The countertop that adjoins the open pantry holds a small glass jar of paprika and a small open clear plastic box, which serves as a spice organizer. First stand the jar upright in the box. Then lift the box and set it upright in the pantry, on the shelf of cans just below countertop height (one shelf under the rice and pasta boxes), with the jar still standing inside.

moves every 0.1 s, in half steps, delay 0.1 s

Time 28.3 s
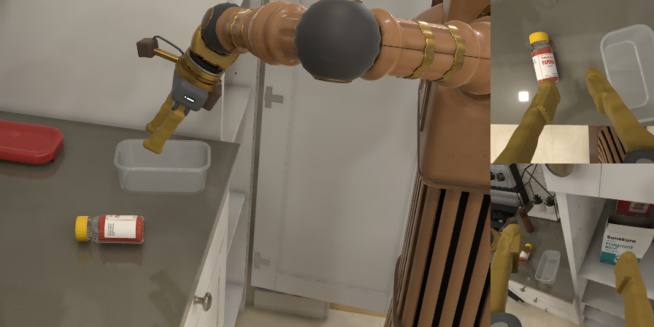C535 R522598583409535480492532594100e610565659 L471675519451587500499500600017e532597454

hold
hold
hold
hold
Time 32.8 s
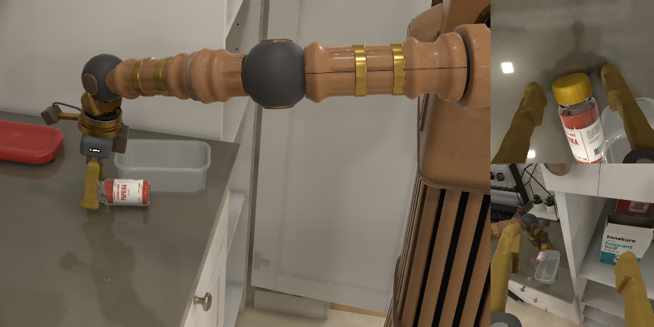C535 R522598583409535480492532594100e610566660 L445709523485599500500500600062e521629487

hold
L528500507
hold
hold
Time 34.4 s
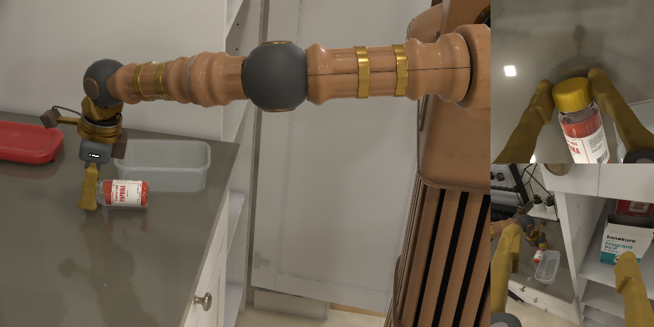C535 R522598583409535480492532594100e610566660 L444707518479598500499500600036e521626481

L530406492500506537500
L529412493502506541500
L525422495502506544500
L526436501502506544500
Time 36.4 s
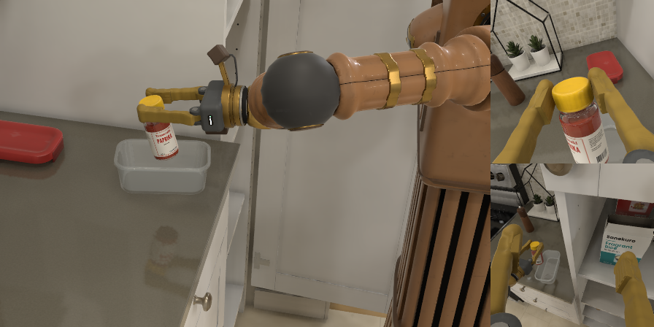C535 R522598583409535480492532594100e610566660 L468669531402510517517500599036e525620459

L539498535506504536500
L532498527505504528500
L524498518503502518500
hold
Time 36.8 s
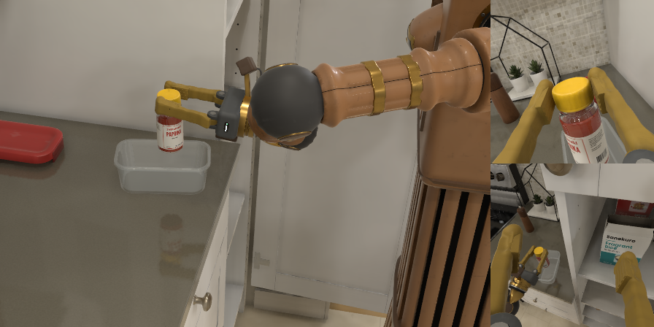C535 R522598583409535480492532594100e610566660 L474669537403488520520500598036e523628468

hold
hold
hold
hold
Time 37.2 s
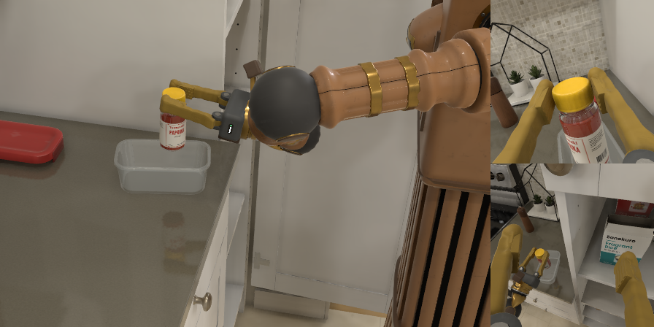C535 R522598583409535480492532594100e610566660 L475669538403484520520500598036e523630469

hold
L502496501
hold
hold
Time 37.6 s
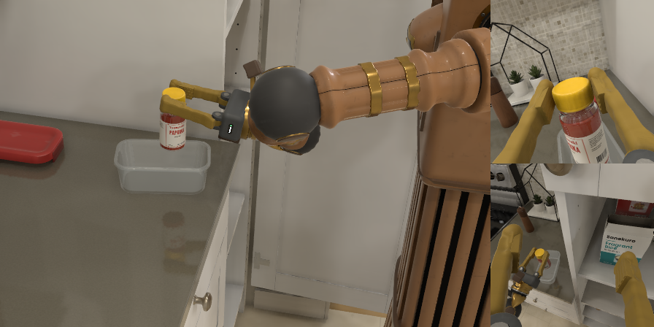C535 R522598583409535480492532594100e610566660 L475669538403484520520500598036e523630469

hold
hold
L506516499
L506536499
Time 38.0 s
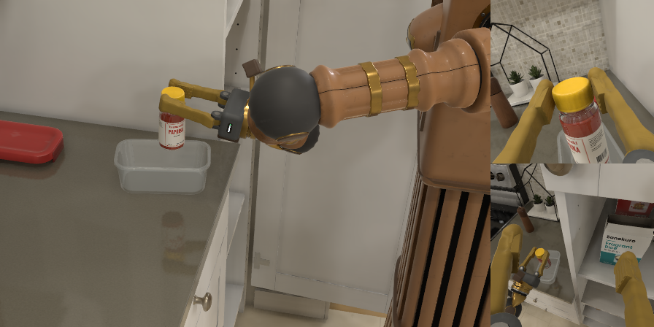C535 R522598583409535480492532594100e610566660 L475669538403484520520500598036e522630469

L507560498
L507574498
L508572496
L507562498
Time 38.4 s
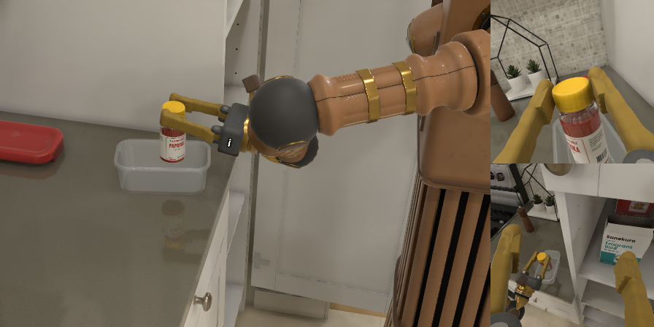C535 R522598583409535480492532594100e610566660 L475678538403484520520500598036e523635471

L507546498
L506532499
hold
L504506501
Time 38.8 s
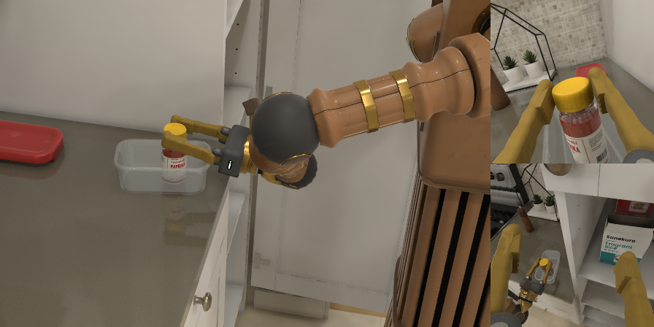C535 R522598583409535480492532594100e610566660 L475687538403484520520500598036e524642474

hold
hold
L504502501500500500540
L506502499500500500540
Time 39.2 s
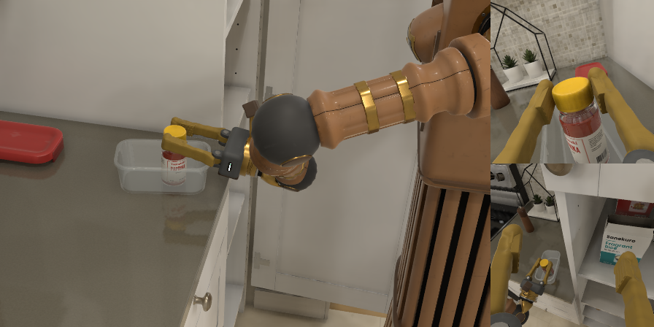C535 R522598583409535480492532594100e610566660 L475688538403484520520500598036e524642474

L506502499500500500540
L504498498500500500540
L503498500500500500531
hold
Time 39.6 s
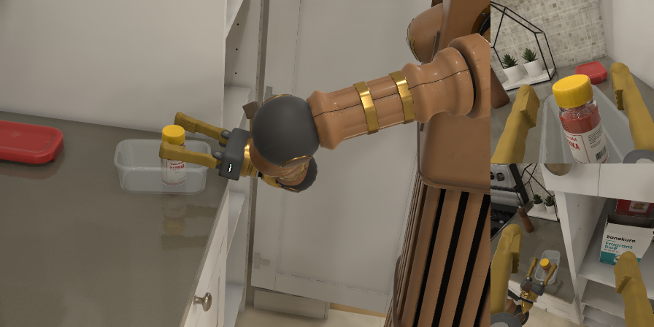C535 R522599583409535480492532594100e610566660 L476688538403484520520500598088e524643474

hold
hold
hold
L503498500499500494500
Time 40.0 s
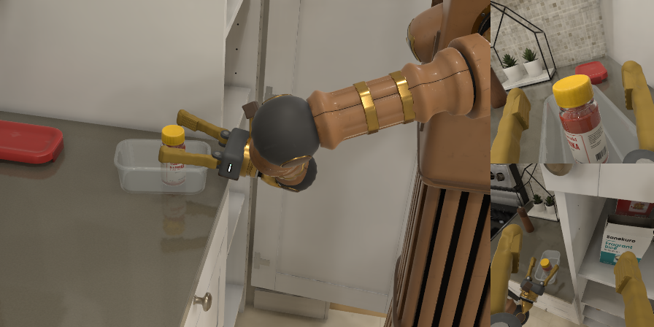C535 R522598583409535480492532594100e610566660 L475688538403484520520500598100e524643474

L501500498499498489500
L501502498498494477500
L501504498496492468500
L501504498495492459500
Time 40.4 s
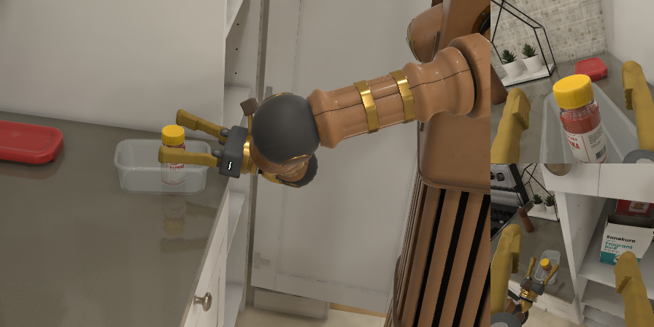C535 R522598583409535480492532594100e610566660 L475689538402490519519499598100e524641473

L500504500496490455500
L501506498496490455500
L501506498496490455500
L501506498494490454500
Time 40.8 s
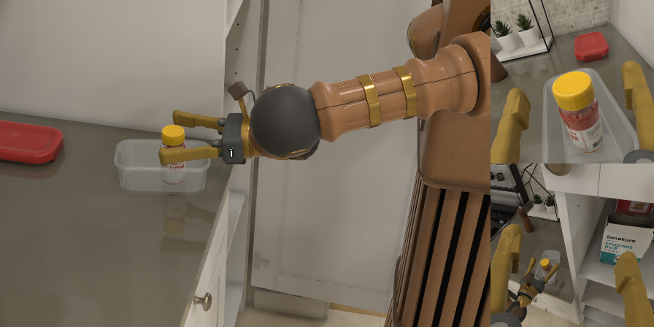C535 R522598583409535480492532594100e610566660 L475690538402515513513498599100e523636470

L503506500496490452500
L503506500496490452500
L503506500496488452500
L501504498495490456500
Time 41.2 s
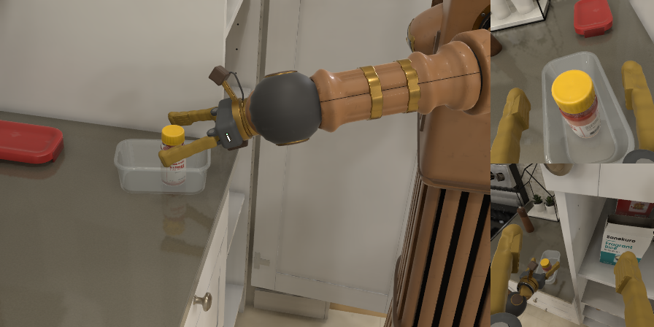C535 R522598583409535480492532594100e610566660 L474691538409541506506498600100e523630468

L504504498495490459500
L504502498497492466500
L506502499499494476500
L504500501499498486500
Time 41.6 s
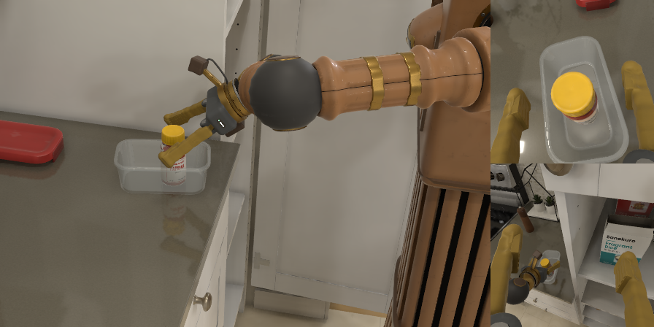C535 R522598583409535480492532594100e610566660 L474692537421562500500500600100e522625469

hold
hold
hold
hold
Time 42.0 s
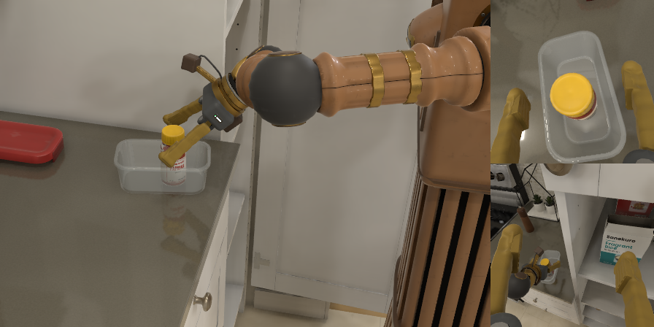C535 R522598583409535480492532594100e610566660 L474692538425567499499500600100e522624469

L503510497
L501522498
L501530498
L500530500
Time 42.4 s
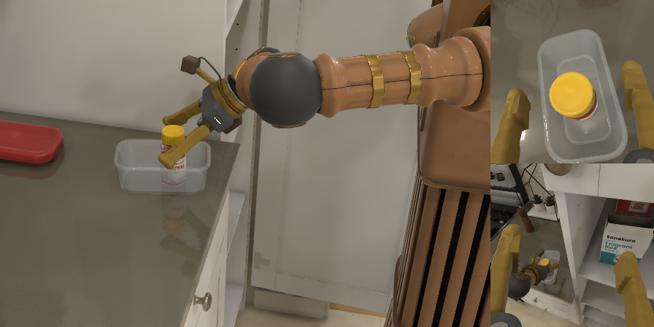C535 R522598583409535480492532594100e610566660 L474694537425567499499500600100e522625469

L501520498
hold
hold
hold
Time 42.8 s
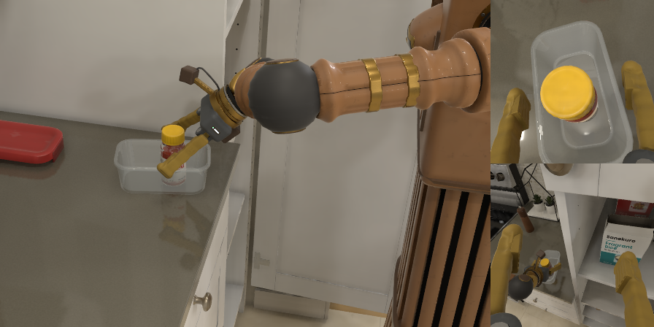C535 R522598583409535480492532594100e610566660 L473698537425567499499500600100e522627470

L506500499500500500476
hold
hold
L503498500
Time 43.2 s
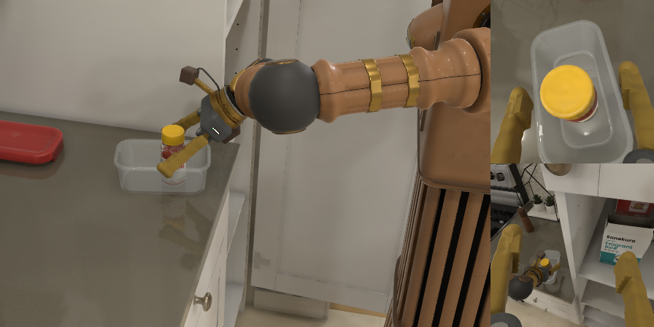C535 R522598583409535480492532594100e610566660 L474698537425567499499500600090e522627470

hold
L503488500
L504476498
L510466498
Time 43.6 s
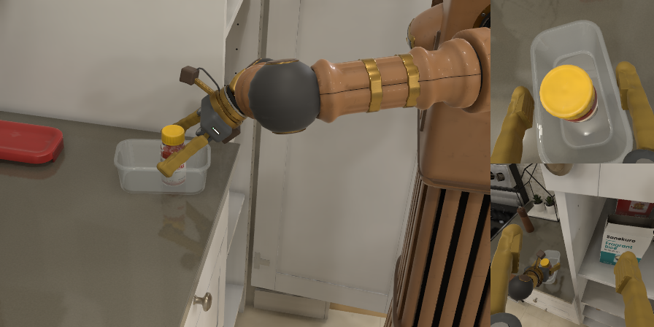C535 R522598583409535480492532594100e610566660 L474698537425567499499500600090e522627470

L517466496
L527470496
L529476496
L524484496
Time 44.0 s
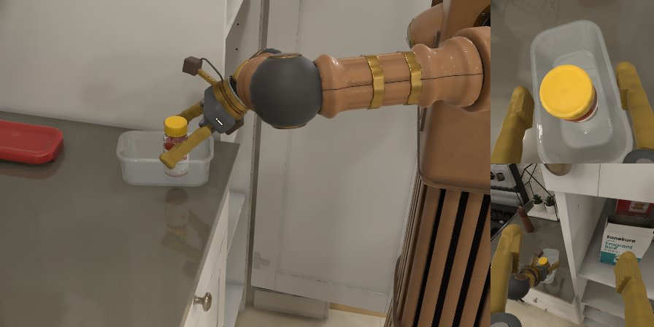C535 R522598583409535480492532594100e610566660 L475693537425567499499500600090e523624468

L515492497
hold
hold
hold
